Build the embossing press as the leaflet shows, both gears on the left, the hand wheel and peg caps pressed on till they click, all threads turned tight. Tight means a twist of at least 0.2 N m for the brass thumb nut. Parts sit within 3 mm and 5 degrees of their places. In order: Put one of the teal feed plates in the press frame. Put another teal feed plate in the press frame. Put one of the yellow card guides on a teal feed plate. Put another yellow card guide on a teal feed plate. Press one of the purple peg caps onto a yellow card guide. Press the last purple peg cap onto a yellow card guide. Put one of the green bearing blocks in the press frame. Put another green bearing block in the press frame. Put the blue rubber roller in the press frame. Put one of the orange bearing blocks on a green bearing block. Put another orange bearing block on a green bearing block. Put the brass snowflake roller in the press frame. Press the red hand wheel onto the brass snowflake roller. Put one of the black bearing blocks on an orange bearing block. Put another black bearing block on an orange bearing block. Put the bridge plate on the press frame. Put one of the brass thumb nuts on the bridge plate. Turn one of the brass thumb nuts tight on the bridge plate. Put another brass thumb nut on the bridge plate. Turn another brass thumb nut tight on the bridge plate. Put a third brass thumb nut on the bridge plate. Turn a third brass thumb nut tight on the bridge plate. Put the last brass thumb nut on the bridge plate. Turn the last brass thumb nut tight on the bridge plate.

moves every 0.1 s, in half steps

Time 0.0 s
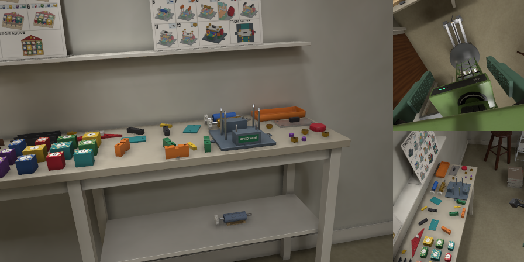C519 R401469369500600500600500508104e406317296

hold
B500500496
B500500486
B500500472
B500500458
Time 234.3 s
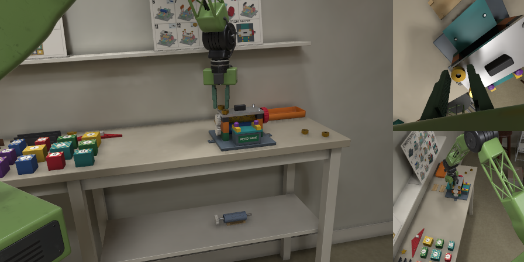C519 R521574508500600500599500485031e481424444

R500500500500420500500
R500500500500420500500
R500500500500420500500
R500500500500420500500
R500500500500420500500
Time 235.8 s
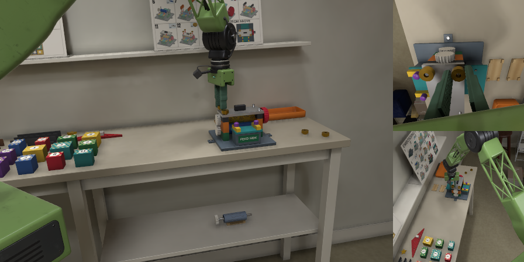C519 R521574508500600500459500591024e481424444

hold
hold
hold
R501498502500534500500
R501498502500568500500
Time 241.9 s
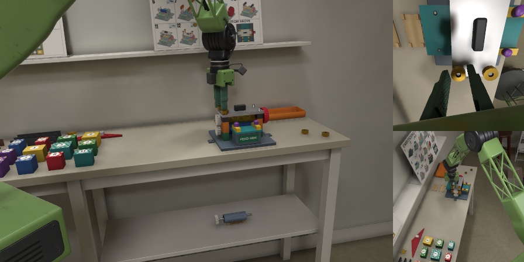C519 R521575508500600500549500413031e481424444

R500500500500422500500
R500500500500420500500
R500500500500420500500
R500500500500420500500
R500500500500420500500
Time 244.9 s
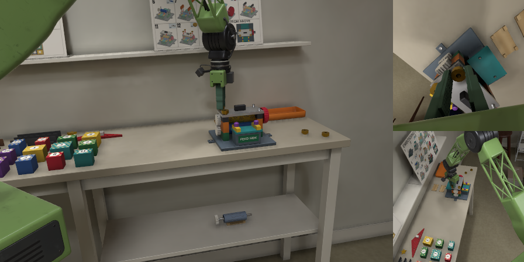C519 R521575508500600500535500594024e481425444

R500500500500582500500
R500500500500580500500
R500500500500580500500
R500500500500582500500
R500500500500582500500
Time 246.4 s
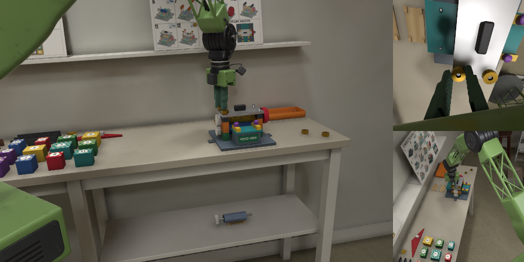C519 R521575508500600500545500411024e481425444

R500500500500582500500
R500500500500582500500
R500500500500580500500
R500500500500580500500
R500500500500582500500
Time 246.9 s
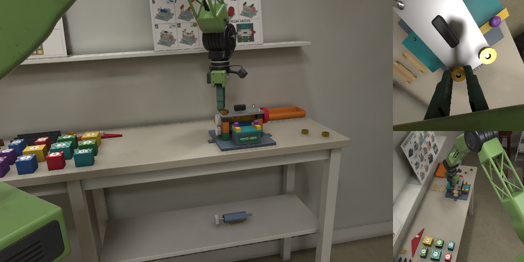C519 R521575508500600500471500404024e481425444

R500500500500582500500
R500500500498580501500
R500500500498580501500
R500500500500582500500
R500500500500582500500
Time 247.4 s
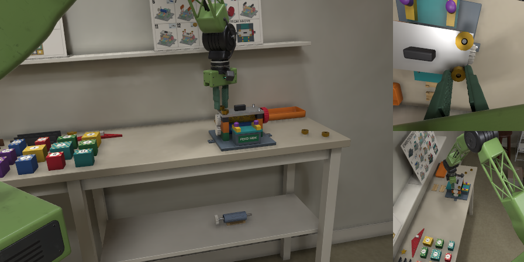C519 R521575508500600500412500452024e481424444

R500500500498582501500
R500500500498582501500
R500500500500580500500
R500500500500580500500
R500500500500570500510
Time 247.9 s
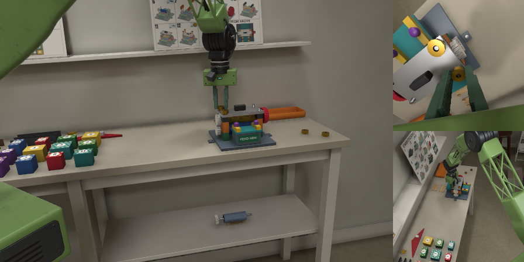C519 R521575508500600500403500525024e481425444

R500500500500538500507
hold
hold
hold
hold
R500498500500466500500
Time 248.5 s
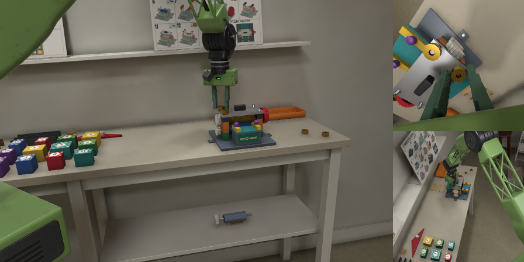C519 R521575508500600500405500531031e481425444

R500498500500432500500
R501498502500422500500
R500500503500420500500
R500500500500420500500
R499500498500420500500
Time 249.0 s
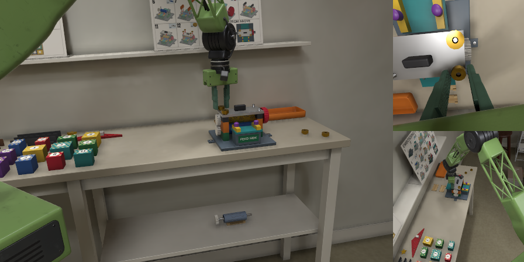C519 R521575509500600500409500459031e481425444

R500500500500420500500
R500500500500420500500
R500500500500422500500
R500500500500422500500
R500500500500420500500
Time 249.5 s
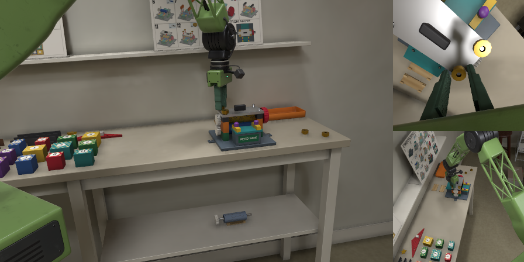C519 R521575509500600500462500408031e481424444

R500500500500420500500
R500500500500420500500
R500500500500420500500
R500500500500420500500
R500500500500420500500
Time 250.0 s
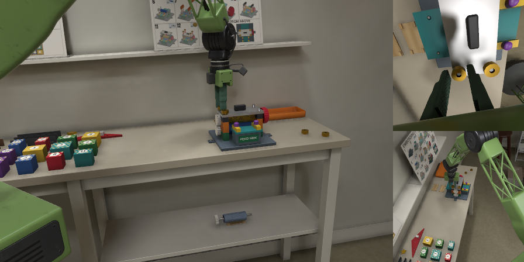C519 R521575509500600500536500407031e481424444

R500500500500420500500
R500500500500422500500
R500500500500422500500
R500500500500420500500
R500500500500420500500
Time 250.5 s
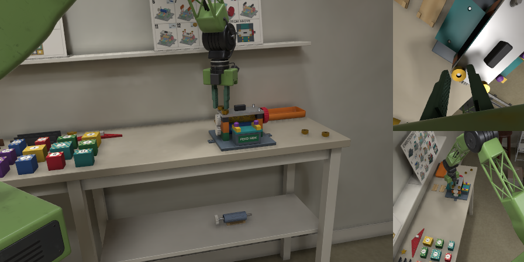C519 R521575509500600500590500456031e481424444

R500500500500420500500
R500500500500420500500
R500500500500420500500
R500500500500420500500
R500500500500420500500
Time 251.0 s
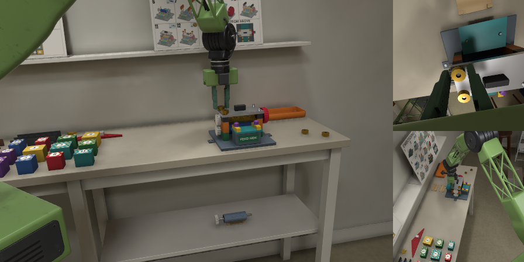C519 R521575509500600500595500530031e481425444

R500500500500422500500
R500500500500422500500
R500500500500420500500
R500500500500420500500
R500500500500420500500
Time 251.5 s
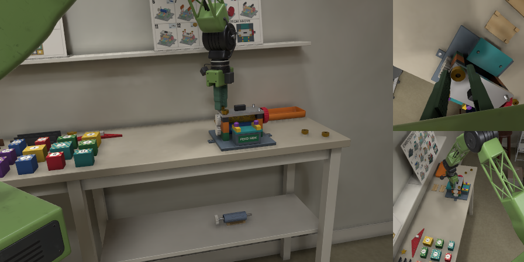C519 R521575509500600500549500587031e481425444

R500500500500420500500
R500500500500420500500
R500500500500420500500
R500500500500420500500
R500500500500422500469
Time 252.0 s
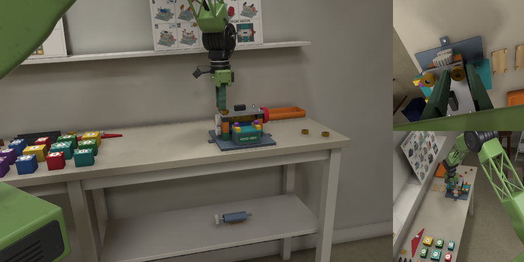C519 R521575509500600500476500597031e481425444

R500500500500442500500
R500500500500474500500
hold
hold
hold
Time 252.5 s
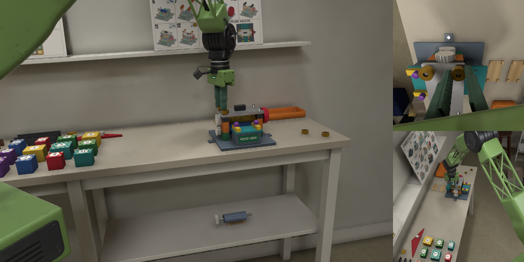C519 R521575508500600499458500591024e481425444

R500500500500534500500
R500500500500570500500
R498500501500582500500
R498500501500582500500
R498500501500582500500
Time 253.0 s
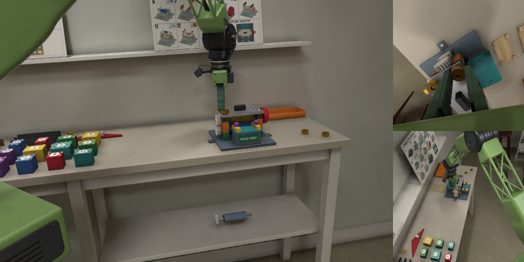C519 R521575508500600500520500598024e481425444

R501500502500582500500
R501500502500582500500
R500500503500584500500
R500500503500584500500
R500500503500582500500
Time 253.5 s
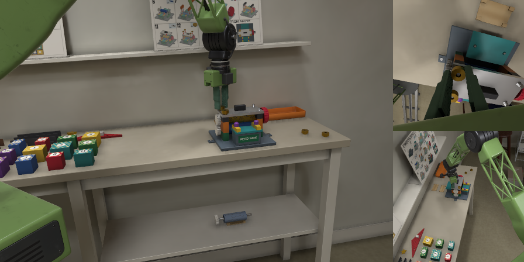C519 R521575508500600500583500556024e481425444

R501500502500582500500
R501500502500582500500
R500500503500582500500
R500500503500582500500
R500500503500582500500
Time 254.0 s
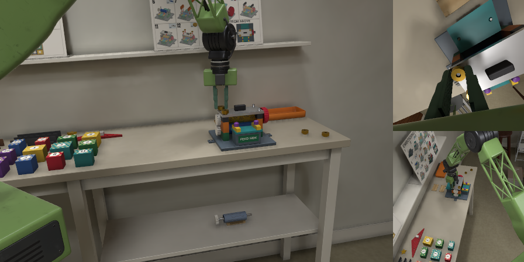C519 R521575508500600500598500482024e481425444

R501500502500582500500
R501500502500582500500
R501500502500584500500
R500500503500584500500
R500500503500582500500
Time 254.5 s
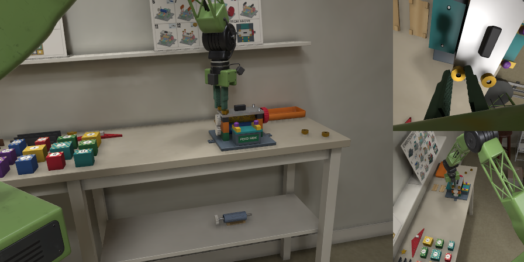C519 R521575508500600500558500418023e481425444

R501500502500582500500
R501500502500582500500
R501500502500582500500
R501500502500582500500
R501500502500582500500
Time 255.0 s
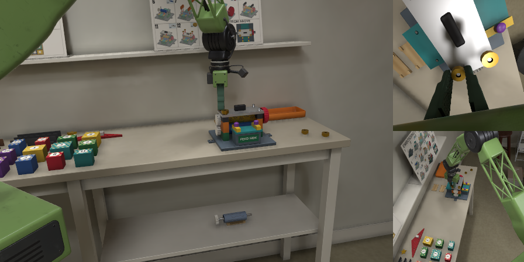C519 R521575508500600500485500401023e481425444

R501500502500582500500
R501500502500582500500
R501500502500582500500
R500500500500572500500
R500500503500562500500
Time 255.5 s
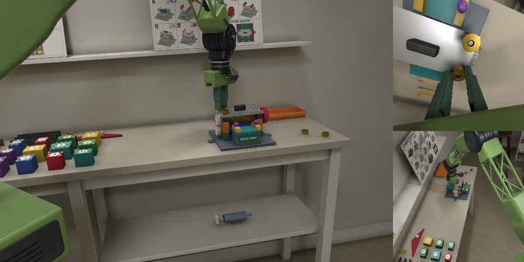C519 R521575508500600500424500435022e481425444

R501500502500558500500
R501500502500552500500
R500500500500534500500
hold
hold
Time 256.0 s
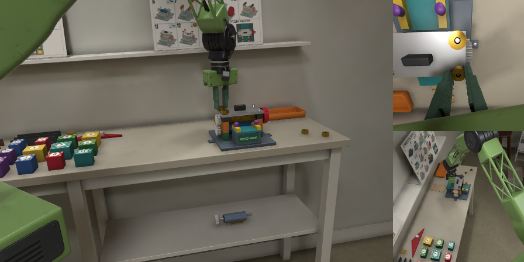C519 R521575509500600500408500460022e481425444

R500500500500518500500
R500500500500532500500
R500500500500538500500
R500500500500536500500
R500500500500522500500
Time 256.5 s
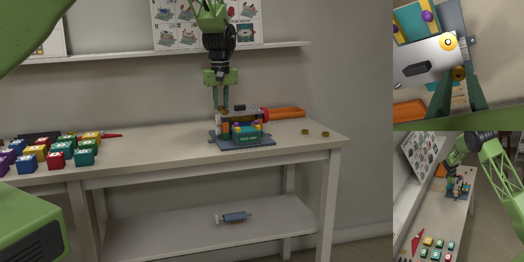C519 R521575509500600500401500484024e481425444

hold
R500500500500504500500
hold
hold
R500500500500502500510
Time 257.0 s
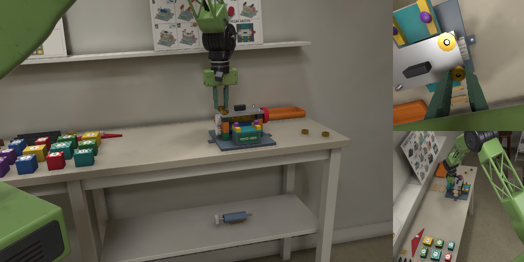C519 R521575509500600500401500486024e481425444

R500500500500502500507
hold
hold
R500496500
R503474500500498500500
